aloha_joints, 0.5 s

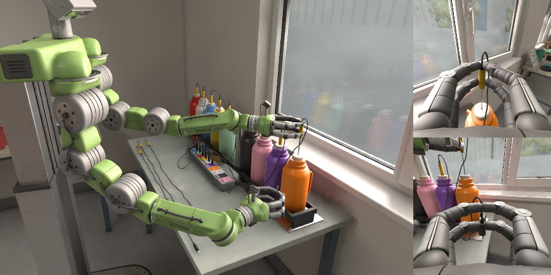R joints 34 -10 56 41 111 -70 16, 656 -325 219, 90 43 0, 43 -90 0, 0, tips 18 -6 130, 18 5 130, -18 10 128, -18 -10 128. L joints -25 28 45 28 47 -17 51, 797 -177 387, 83 -56 0, -56 -83 -2, 2, tips 19 8 146, 18 -9 146, -18 -12 146, -18 12 146. Torso joints 684. Base. Camera 234 -1089 791, 22 89 -39, 97 -24 -1
[-0.428, 0.489, 0.785, 0.485, 0.827, -0.291, 0.885, 0.01, 0.019, 0.008, 0.146, 0.018, -0.009, 0.146, -0.018, -0.012, 0.146, -0.018, 0.012, 0.146, 0.597, -0.177, 0.979, 0.719, 1.936, -1.229, 0.285, 0.00, 0.018, -0.006, 0.130, 0.018, 0.005, 0.130, -0.018, 0.010, 0.128, -0.018, -0.010, 0.128, 0.684, 0.000, 0.000, 0.000]

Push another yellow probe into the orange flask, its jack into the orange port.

[-0.429, 0.523, 0.605, 0.590, 0.937, -0.258, 0.755, 0.00, 0.019, -0.008, 0.138, 0.018, 0.013, 0.134, -0.018, 0.012, 0.134, -0.018, -0.012, 0.134, 0.596, -0.176, 0.978, 0.719, 1.936, -1.228, 0.283, 0.00, 0.019, 0.014, 0.113, 0.018, -0.024, 0.103, -0.018, -0.018, 0.105, -0.018, 0.018, 0.105, 0.684, 0.000, 0.000, 0.000]
